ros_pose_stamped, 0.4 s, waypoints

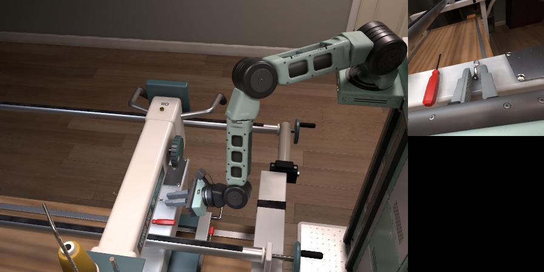R 793 232 206, 95 0 -31, 0 -100 0, 17. Camera 511 971 1275, 15 -68 -71, -98 -17 -4
pose: {position: {x: 0.7927, y: 0.2320, z: 0.2063}, orientation: {x: -0.811, y: -0.001, z: -0.586, w: 0.001}}
gripper: {position: 0.0165}

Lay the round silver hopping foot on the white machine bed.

pose: {position: {x: 0.7614, y: 0.2368, z: 0.2363}, orientation: {x: -0.811, y: -0.001, z: -0.586, w: 0.001}}
gripper: {position: 0.0496}
